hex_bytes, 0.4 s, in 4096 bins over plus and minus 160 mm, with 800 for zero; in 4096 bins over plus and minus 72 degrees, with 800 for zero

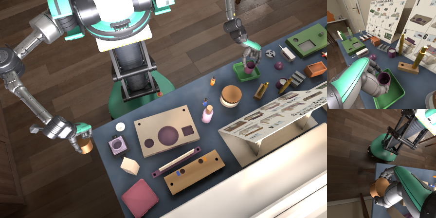R -380 911 258, 7 89 -46, 9 45 89, 51, tips 14 13 124, 24 79 125, 7 81 125, -10 43 56, -22 41 51. L 384 958 662, 5 87 -49, -100 0 -9, 24, tips 15 -19 124, 14 -71 125, 7 -45 63, -10 -42 56, -22 -41 51. Base. Camera 1026, -5 91 41, 100 5 0

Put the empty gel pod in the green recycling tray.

8008008008008008009FD81380C8008008008008008008008008008008008008007CE81585C800800800E82800800800800800800800800800800800800800800800800800800
